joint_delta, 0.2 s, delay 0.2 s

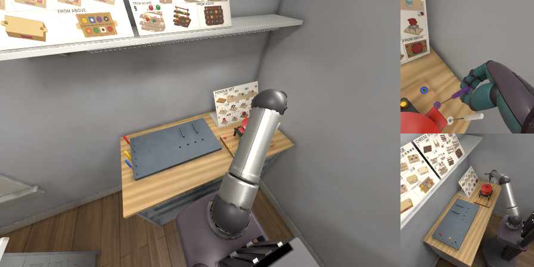R joints 49 54 -12 61 -6 26 22, 457 -609 221, 1 -7 -100, 33 -94 7, 2, tips 16 38 124, 24 59 126, 6 51 124, -10 38 58, -22 41 51. Torso joints 809. Base. Camera 14 120 832, 60 -26 -76, -39 -92 0

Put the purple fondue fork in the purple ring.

R498509498501500491503498t501509497i499494498m500498500r500500500l500500500 B500500500
